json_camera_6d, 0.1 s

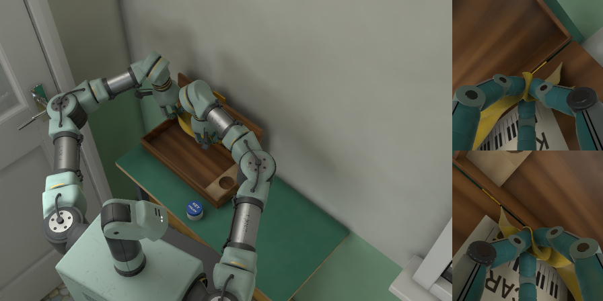R -41 -37 1592, 18 47 87, -87 -34 36, 6, tips 0 -3 147, 10 8 148, -14 8 142. L -165 -130 1666, 18 48 86, -51 -70 50, 4, tips 0 8 147, 10 -5 146, -8 -6 145. Base. Camera 1369, -1 -62 -78
{"right": {"position": [-0.041, -0.037, 1.592], "rotation": [-0.465, 0.815, -0.346, -0.868, -0.342, 0.360], "gripper": 0.006, "thumb": [0.000, -0.003, 0.147], "index": [0.010, 0.008, 0.148], "middle": [-0.014, 0.008, 0.142]}, "left": {"position": [-0.165, -0.130, 1.666], "rotation": [-0.838, 0.533, -0.117, -0.514, -0.700, 0.496], "gripper": 0.004, "thumb": [0.000, 0.008, 0.147], "index": [0.010, -0.005, 0.146], "middle": [-0.008, -0.006, 0.145]}, "base": [0.000, 0.000, 0.000]}

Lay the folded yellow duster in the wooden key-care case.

{"right": {"position": [-0.034, -0.034, 1.606], "rotation": [-0.462, 0.821, -0.335, -0.867, -0.340, 0.365], "gripper": 0.008, "thumb": [0.000, 0.011, 0.139], "index": [-0.011, -0.006, 0.135], "middle": [-0.011, 0.006, 0.140]}, "left": {"position": [-0.159, -0.128, 1.681], "rotation": [-0.836, 0.539, -0.104, -0.515, -0.704, 0.489], "gripper": 0.000, "thumb": [0.000, -0.005, 0.139], "index": [-0.007, 0.004, 0.136], "middle": [0.006, 0.003, 0.136]}, "base": [0.000, 0.000, 0.000]}
